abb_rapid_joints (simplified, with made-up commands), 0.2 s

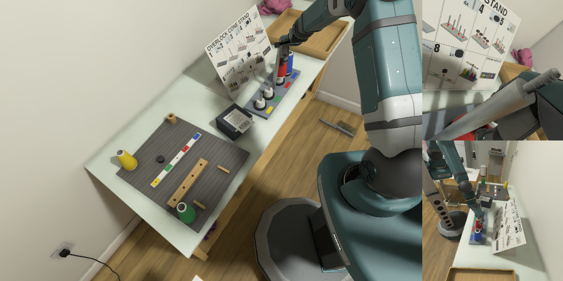R joints 88 50 85 8 1, 98 -672 957, 1 0 -100, 2 -100 0, 35, tips 14 21 124, 21 72 125, 3 71 126. Torso joints 719. Base. Camera 380 178 1636, 7 -55 -83, -99 4 -11
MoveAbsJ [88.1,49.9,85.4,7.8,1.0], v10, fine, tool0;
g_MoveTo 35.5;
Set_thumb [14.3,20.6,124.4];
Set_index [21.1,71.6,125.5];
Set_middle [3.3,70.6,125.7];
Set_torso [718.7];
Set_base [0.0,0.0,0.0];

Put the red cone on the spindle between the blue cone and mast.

MoveAbsJ [88.1,52.7,84.9,5.5,1.0], v150, fine, tool0;
g_MoveTo 20.7;
Set_thumb [14.4,26.5,123.5];
Set_index [20.5,68.6,125.2];
Set_middle [3.4,68.4,125.2];
Set_base [0.1,0.0,0.0];
